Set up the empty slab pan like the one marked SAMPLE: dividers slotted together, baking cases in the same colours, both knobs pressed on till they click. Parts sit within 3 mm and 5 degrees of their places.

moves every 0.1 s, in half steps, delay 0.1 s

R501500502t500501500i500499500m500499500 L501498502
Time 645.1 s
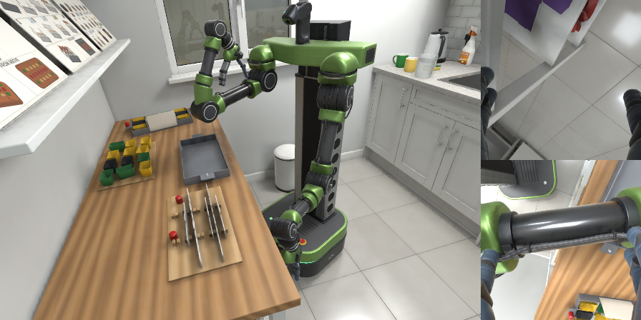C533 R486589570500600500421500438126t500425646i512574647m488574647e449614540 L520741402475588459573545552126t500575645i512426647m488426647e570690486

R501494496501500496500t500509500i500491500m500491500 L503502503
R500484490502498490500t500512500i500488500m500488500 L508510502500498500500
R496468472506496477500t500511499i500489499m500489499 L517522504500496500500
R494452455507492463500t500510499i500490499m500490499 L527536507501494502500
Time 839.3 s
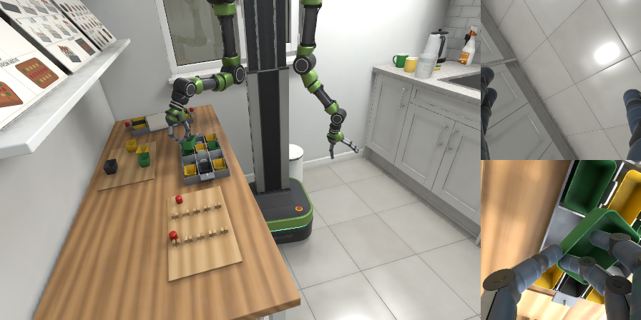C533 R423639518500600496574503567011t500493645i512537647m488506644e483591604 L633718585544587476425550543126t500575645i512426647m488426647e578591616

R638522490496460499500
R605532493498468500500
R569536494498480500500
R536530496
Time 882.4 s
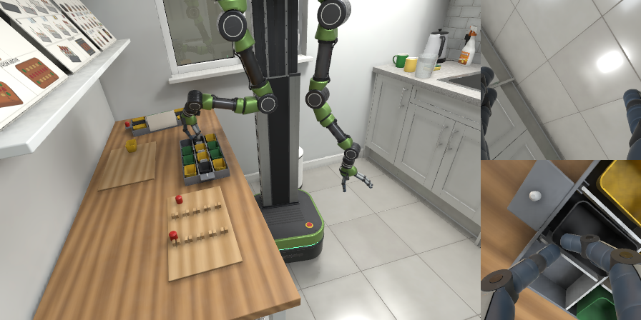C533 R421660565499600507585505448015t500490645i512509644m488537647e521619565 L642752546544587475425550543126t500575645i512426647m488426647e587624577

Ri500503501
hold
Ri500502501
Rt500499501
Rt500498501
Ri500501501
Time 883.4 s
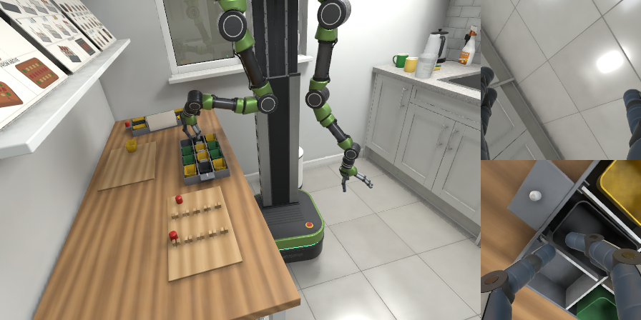C533 R421659565499600507585505448023t500485646i512513647m488537647e520620565 L642752546544587475425550543126t500575645i512426647m488426647e587624577

R439442506498500500500t500501500
R393444509
R359456513496500499500
R338470516
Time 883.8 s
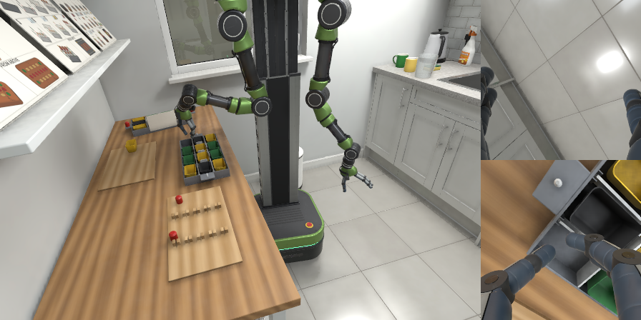C533 R413652566498600507585505448022t500486646i512513647m488537647e511623563 L642752546544587475425550543126t500575645i512426647m488426647e587624577

R329482518496498499500
R327488518
R327490516496498501500
R327490516
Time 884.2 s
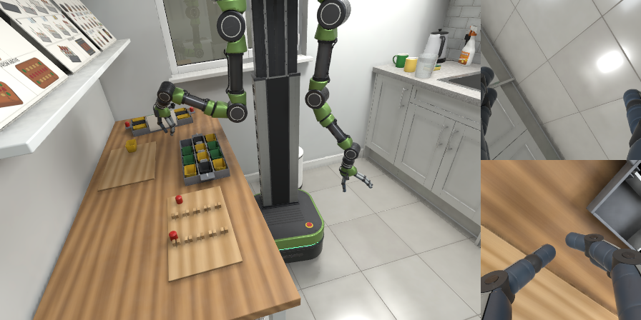C533 R386648568500600505586503448022t500486646i512513647m488537647e481625560 L642751546544586475425550543126t500575645i512426647m488426647e587624577

R327490516496500501500
R329492516
R334496515496500501500
R342504515
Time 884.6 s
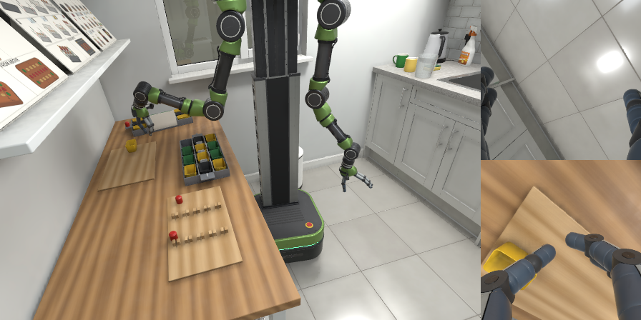C533 R357647571500600502586501448022t500486646i512513647m488537647e454619560 L642751546544586475425550543126t500575645i512426647m488426647e587624577

R353514514
R378524511498498501500
R414534508
R452532505
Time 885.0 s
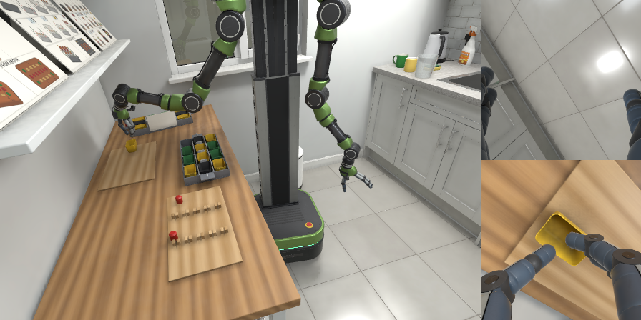C533 R332648573501600501586500449022t500486646i512513647m488537647e432606562 L642751546544586475425550543126t500575645i512426647m488426647e587624577

R481524502499500504500
R496510499
hold
hold
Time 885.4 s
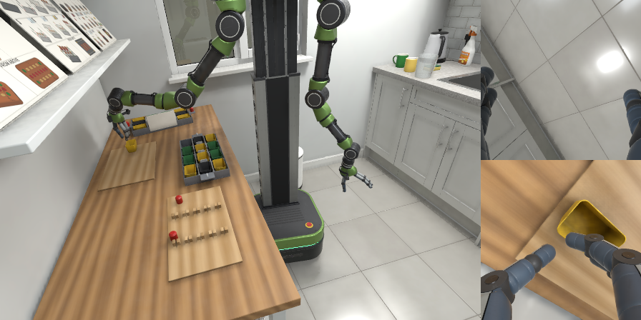C533 R325653574501600500586500449022t500486646i512513647m488537647e427602562 L642751546544586475425550543126t500575645i512426647m488426647e587624577

hold
hold
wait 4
R504512501
R505528503
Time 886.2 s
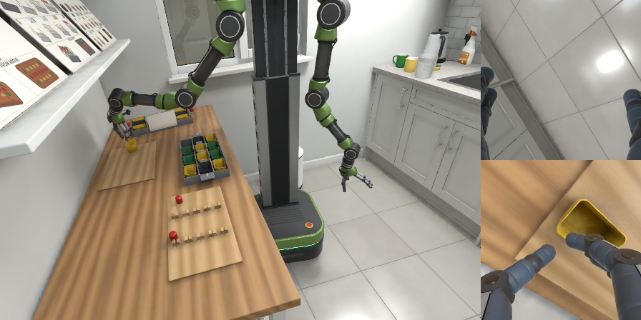C533 R325653574500600500586500449022t500486646i512513647m488537647e427602562 L642751546544586475425550543126t500575645i512426647m488426647e587624577

R505540503
R505540503
R504528501
hold
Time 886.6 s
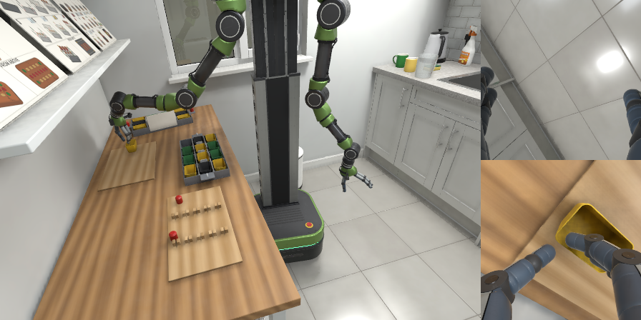C533 R326658574500600500586500449022t500486646i512513647m488537647e428603562 L642751546544586475425550543126t500575645i512426647m488426647e587624577

hold
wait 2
Rt500502500i500496499
hold
Rt500503500i500496499
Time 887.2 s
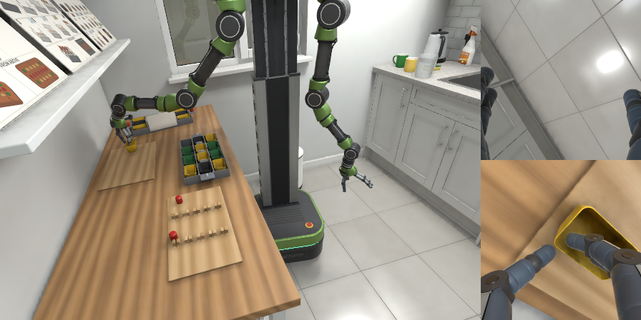C533 R326660574500600500586500449021t500486646i512513647m488537647e428603562 L642751546544586475425550543126t500575645i512426647m488426647e587624577

Rt500503500i500496499
Rt500503500i500496499
Rt500503499i500496498
Ri500496498
Ri500496498
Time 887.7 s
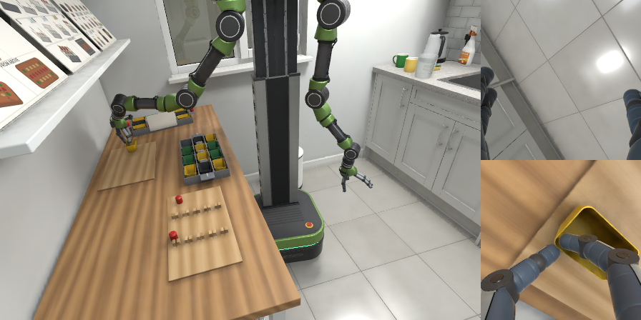C533 R326660574500600500586500449014t500491645i512507645m488537647e428603562 L642751546544586475425550543126t500575645i512426647m488426647e587624577

Rt500502499
Rt500503500
hold
hold
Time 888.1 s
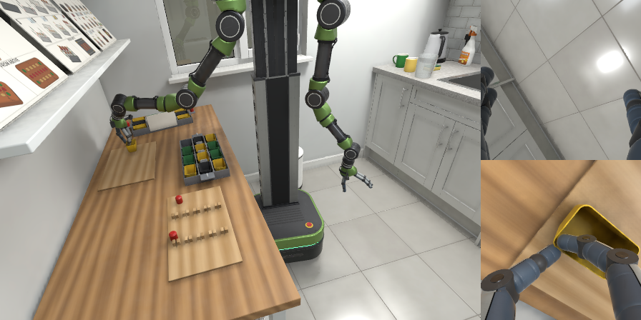C533 R326660574500600500586500449012t500492645i512505644m488537647e428603562 L642751546544586475425550543126t500575645i512426647m488426647e587624577

Ri500497498
Rt500502499
R506490499
R515476497
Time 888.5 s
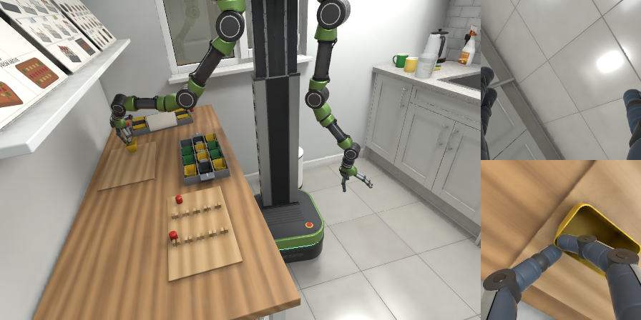C533 R326660574500600500586500449012t500492645i512505644m488537647e428603562 L642751546544586475425550543126t500575645i512426647m488426647e587624577

R538460495
R573448489
R609444483502500500500
R639448478
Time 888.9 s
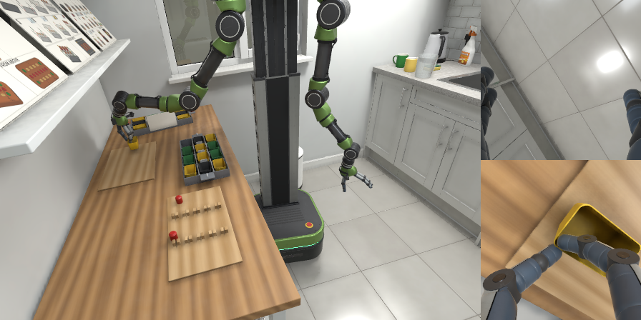C533 R331655573500600500586501449011t500493645i512506644m488537647e433607562 L642751546544586475425550543126t500575645i512426647m488426647e587624577

R656454476504500501500
R664462476504500499500
R667466475
R667468475504500499500
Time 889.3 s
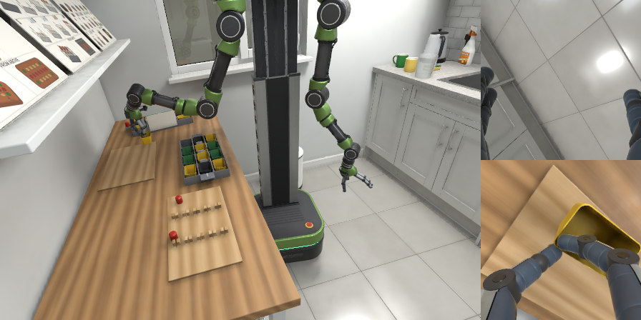C533 R354647569498600502586503449011t500493645i512506644m488537647e453618560 L642751546544587475425550543126t500575645i512426647m488426647e587624577

R665472474
R662474476502498499500
R656482476502498499500
R647494478502498499500
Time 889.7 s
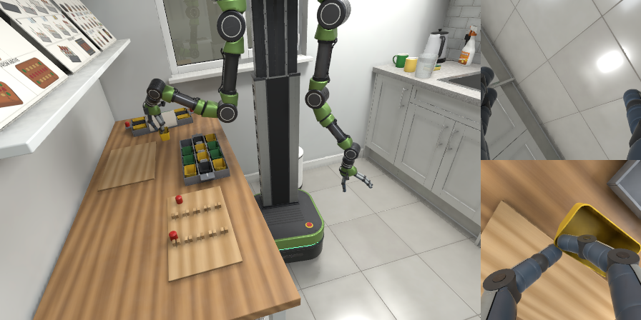C533 R381643565498600504586504449011t500493645i512506644m488537647e476624559 L642751546544586475425550543126t500575645i512426647m488426647e587624577

R624508483502500499500
R589522489
R551526494
R523520497
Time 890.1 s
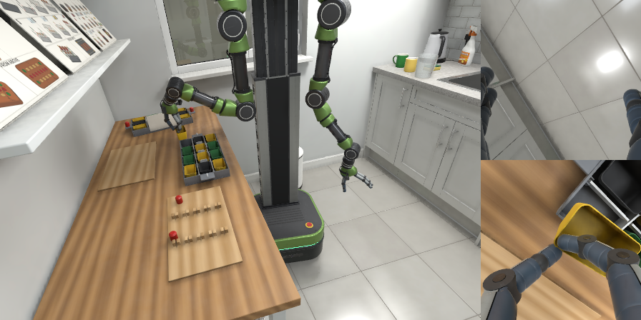C533 R403643562497600506586505450011t500493645i512506644m488537647e496625561 L642752546544587475425550543126t500575645i512426647m488426647e587624577

R507510498500500498500
hold
hold
hold
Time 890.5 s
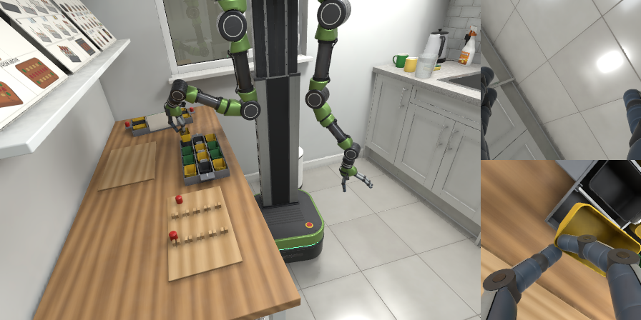C533 R405645561498600506586505450011t500493645i512506644m488537647e500625562 L642752546544586475425550543126t500575645i512426647m488426647e587624577

R501508504497502505500
R502520507496506509500
R502540507496506509500
R501552502
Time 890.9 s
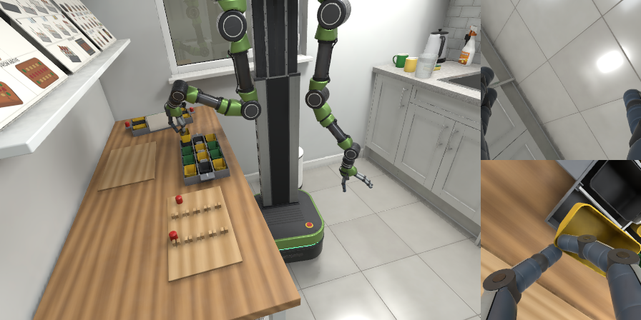C533 R405647562496600505586506449011t500493645i512506644m488537647e501624562 L642752546544586475425550543126t500575645i512426647m488426647e587624577

R502558500
R500556500
R500546500
R500534502
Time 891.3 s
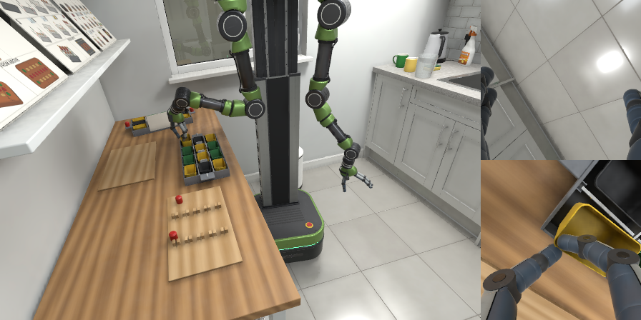C533 R405655562494600504585507447011t500493645i512506644m488537647e506624563 L642752546544587475425550543126t500575645i512426647m488426647e587624577

R501520502
hold
hold
hold
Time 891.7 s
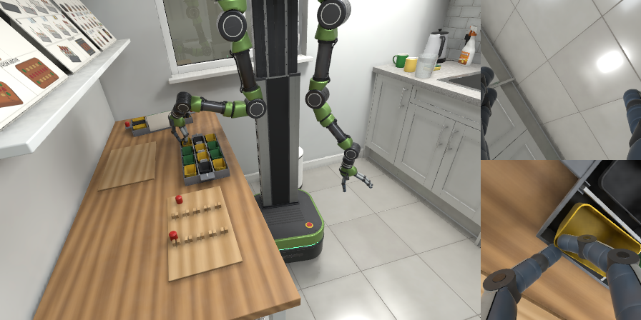C533 R406660562494600504585507447011t500493645i512506644m488537647e507623563 L642752546544587475425550543126t500575645i512426647m488426647e587624577

hold
hold
R498500500
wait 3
Rt500498500i500502500
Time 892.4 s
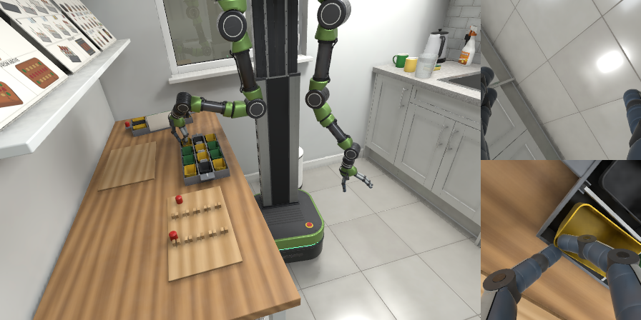C533 R405660562494600504585507447011t500493645i512505644m488537647e507623563 L642752546544587475425550543126t500575645i512426647m488426647e587624577

hold
hold
Rt500498499i500502500
Ri500503501
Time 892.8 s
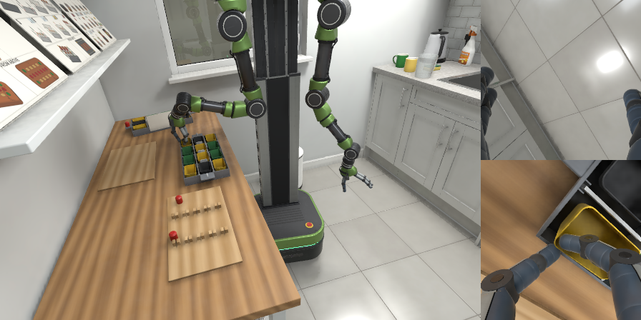C533 R405660562494600504585507447014t500491645i512507644m488537647e507623563 L642752546544587475425550543126t500575645i512426647m488426647e587624577

Rt500497500i500504501
Rt500497501
Rt500497501i500502501
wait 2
R500480502t500487500i500514501m500488500
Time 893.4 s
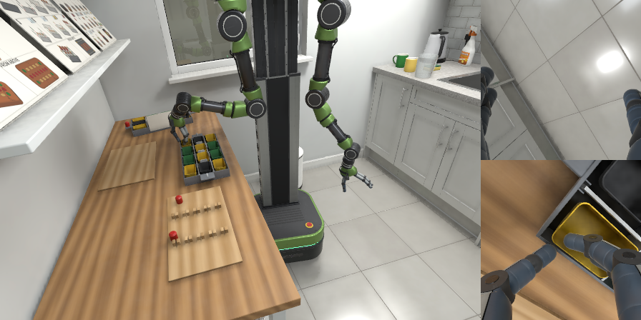C533 R405660562494600504585507447020t500487645i512512645m488537647e507623563 L642752546544587475425550543126t500575645i512426647m488426647e587624577

R501462496500498500500t500487500
R505446464500492500500i500511501
R512442425500484498500
R516454383500476498500
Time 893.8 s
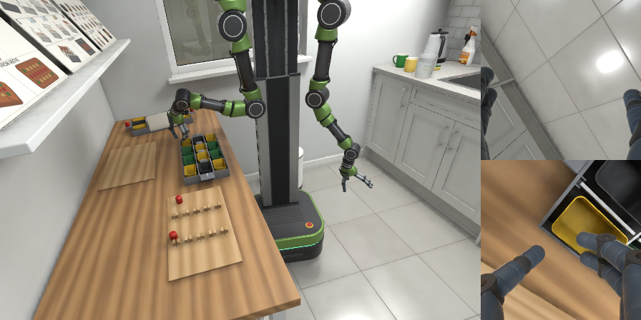C533 R406654559494600504586507449034t500474645i512524646m488526647e506624563 L642752546544586475425550543126t500575645i512426647m488426647e587624577

R520468357501470496500
R522484341499466496500
R524494335499466496500
R524498333499466496500
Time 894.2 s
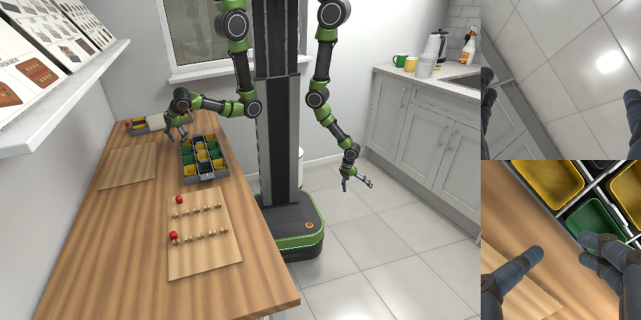C533 R409649536494600504593507464034t500474645i512525647m488525647e500624566 L642752546544587475425550543126t500575645i512426647m488426647e587624577

R524500333499466498500
R524500333497464495500
R524502333497464495500
R524502333497464495500
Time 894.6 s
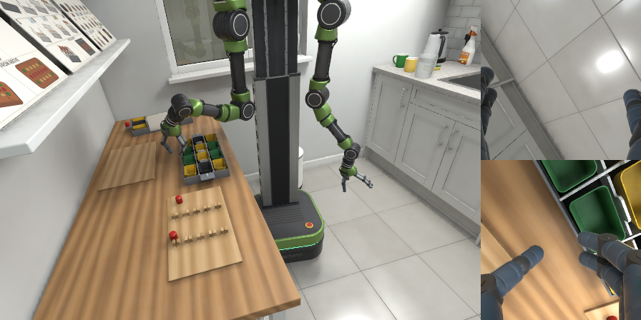C533 R413649509495600504598505483034t500474645i512525647m488525647e491625562 L642752546544587475425550543126t500575645i512426647m488426647e587624577

R524502333499466498500
R524502333499466498500
R524500333499466498500
R524500333497464495500
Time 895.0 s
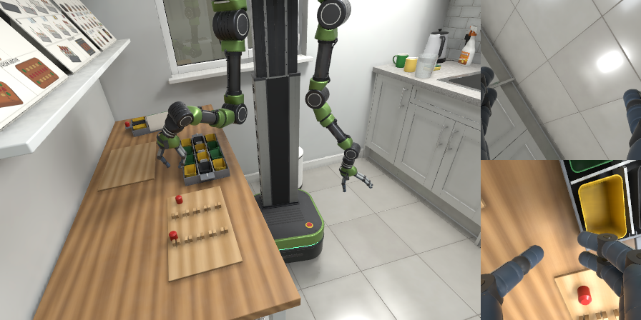C533 R416650481496600503600504503034t500474645i512525647m488525647e481624549 L642752546544587475425550543126t500575645i512426647m488426647e587624577

R524500333497464495500
R524500335497464497500
R524500335497464497500
R524500335497466497500
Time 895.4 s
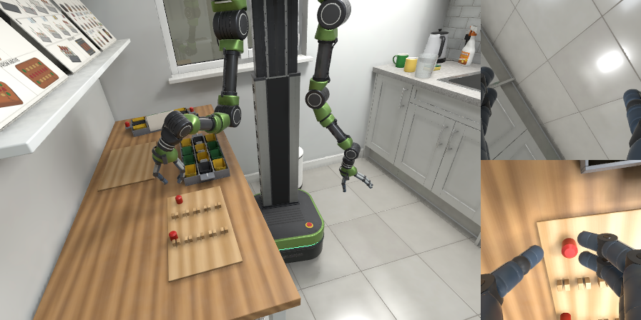C533 R421650450498600502597501525034t500474645i512525647m488525647e474619528 L642752546544587475425550543126t500575645i512426647m488426647e587624577

R524500335497466497500
R523504339497466497500
R521508345496466499500
R521516355496468499500
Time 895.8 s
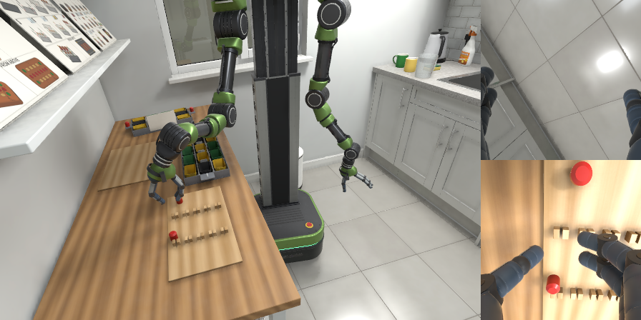C533 R424650426499600502591500541034t500474645i512525647m488525647e471612514 L642752546544587475425550543126t500575645i512426647m488426647e587624577

R519524369496472499500
R515532403496480499500
R509536436496486499500
R505528470
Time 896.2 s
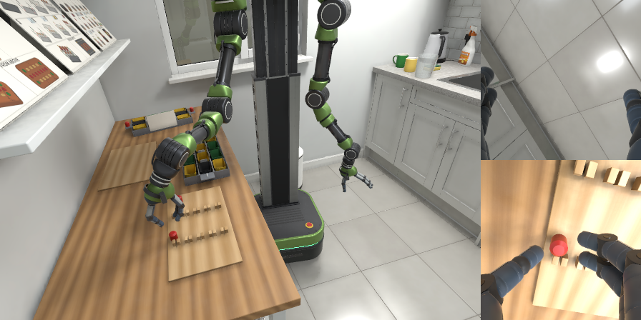C533 R427656404500600501584500555034t500474645i512525647m488525647e468597496 L642752546544587476425550543126t500575645i512426647m488426647e587624577

hold
hold
hold
hold
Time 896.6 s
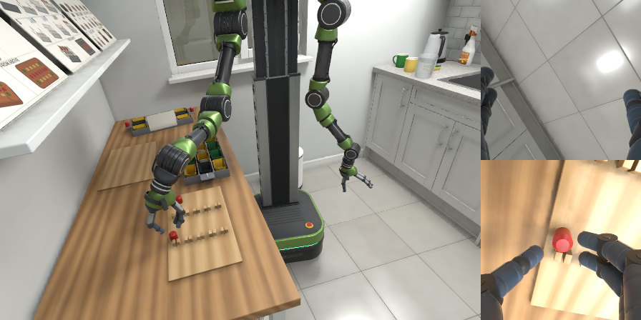C533 R427658403500600500583500556034t500474645i512525647m488525647e468596495 L642752546544586475425550543126t500575645i512426647m488426647e587624577

R502514499
R503530495
R505544495
R502544499
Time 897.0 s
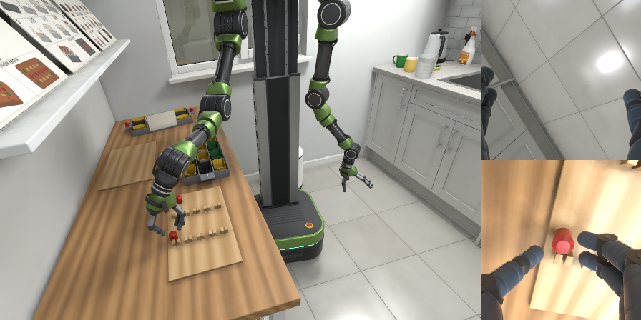C533 R428661402500600500583500556034t500474645i512525647m488525647e468596495 L642752546544587475425550543126t500575645i512426647m488426647e587624577

R501530502
R501514502500500500500
R501502502
hold
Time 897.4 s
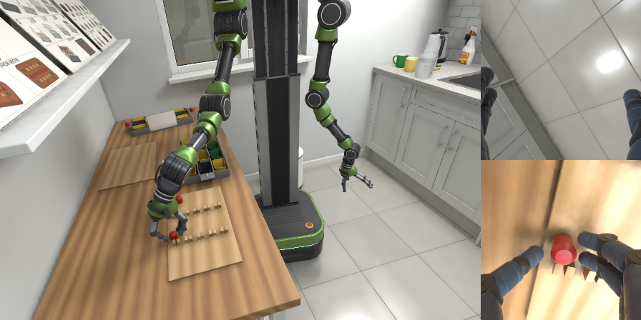C533 R428666402500600500583500556034t500474645i512525647m488525647e468594493 L642752546544586475425550543126t500575645i512426647m488426647e587624577

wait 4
R501496502
hold
hold
hold
Rt500505500i500495500m500495500
hold
Rt500505500i500495500m500495500
Rt500505500i500495500m500495500
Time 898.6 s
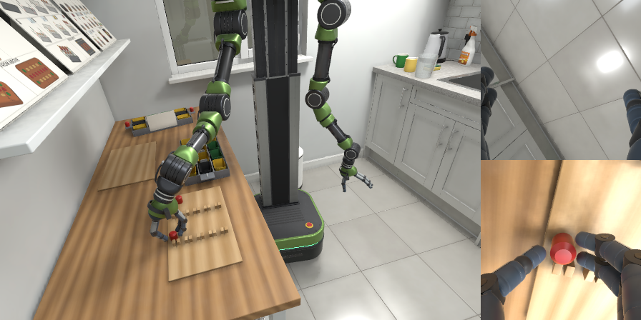C533 R428666402500600500583500556028t500477645i512522647m488522647e468594493 L642752546544587475425550543126t500575645i512426647m488426647e587624577

Rt500505500i500495500m500495500
Rt500505500i500495500m500495500
Rt500501500i500499500m500499500
Rt500510496i500492497m500492497
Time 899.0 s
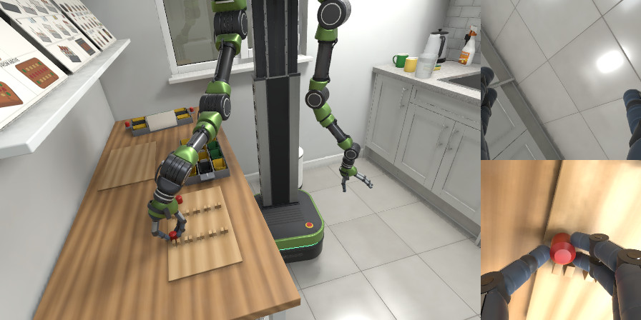C533 R428666402500600500583500556019t500481646i512518647m488518647e468594493 L642752546544587475425550543126t500575645i512426647m488426647e587624577

Rt500519491i500485494m500485494
Rt500525487i500479491m500479491
hold
Ri500479491m500479491
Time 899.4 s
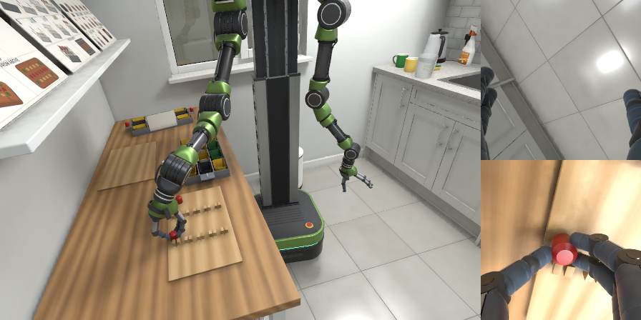C533 R428666402500600500583500556015t500484644i512517647m488517647e468594493 L642752546544587475425550543126t500575645i512426647m488426647e587624577

Rt500522490
hold
R501486502
R501468504
R505448520
